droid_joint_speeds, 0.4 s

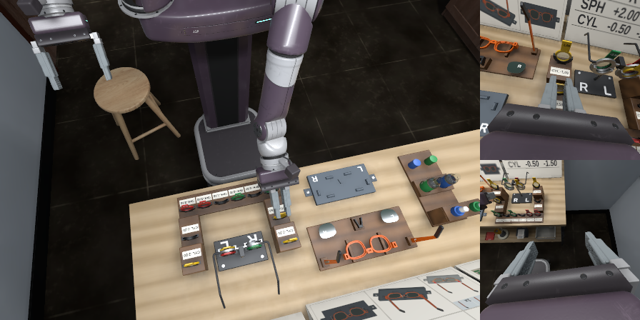R joints 89 -5 38 139 84 43 1, 216 -362 322, 68 0 -73, 11 -99 10, 94. L joints -27 45 81 31 40 -33 161, 559 23 102, 80 -1 -61, -1 -100 0, 17. Torso joints 857. Base. Camera 673 -118 782, -38 9 -92, 23 97 0

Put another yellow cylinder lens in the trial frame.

[0.00, 0.00, 0.00, 0.00, 0.00, 0.00, 0.00, 0.00, -0.06, -0.29, -0.03, 0.21, 0.21, 0.07, -0.18, 0.92, 0.000, 0.000, 0.000, 0.000]
